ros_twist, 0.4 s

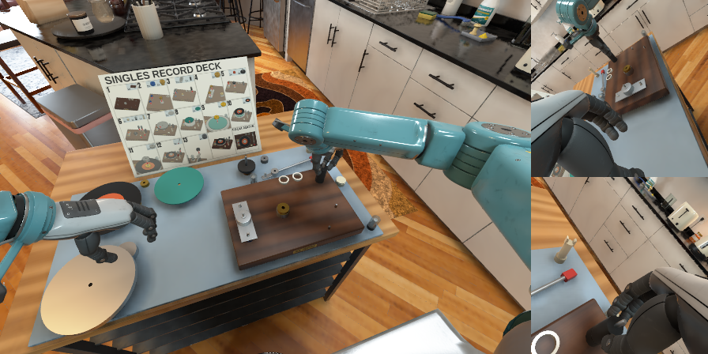R 511 -304 106, 0 0 -100, 33 -94 0, 19, tips 13 29 124, 24 63 125, 6 63 125. L 390 148 173, 1 1 -100, -41 91 0, 50, tips 15 -15 124, 24 -80 125, 6 -79 125. Base. Head -18 49. Camera 143 -24 561, 63 -20 -75, -30 -95 0

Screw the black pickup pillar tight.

right_twist: {linear: {x: 0.001, y: -0.001, z: -0.003}, angular: {x: 0.01, y: 0.01, z: 1.56}}
right_gripper: {position: 0.027}
right_thumb: {thumb_x: -0.001, thumb_y: -0.018, thumb_z: 0.002}
right_index: {index_x: 0.002, index_y: 0.014, index_z: 0.001}
right_middle: {middle_x: 0.000, middle_y: 0.013, middle_z: 0.001}
left_twist: {linear: {x: 0.000, y: 0.000, z: 0.000}, angular: {x: 0.00, y: 0.00, z: 0.00}}
left_gripper: {position: 0.050}
left_thumb: {thumb_x: 0.000, thumb_y: 0.000, thumb_z: 0.000}
left_index: {index_x: 0.000, index_y: 0.000, index_z: 0.000}
left_middle: {middle_x: 0.000, middle_y: 0.000, middle_z: 0.000}
cmd_vel: {linear: {x: 0.000, y: 0.000}, angular: {z: 0.000}}
head: {pan: 0.00, tilt: 0.00}
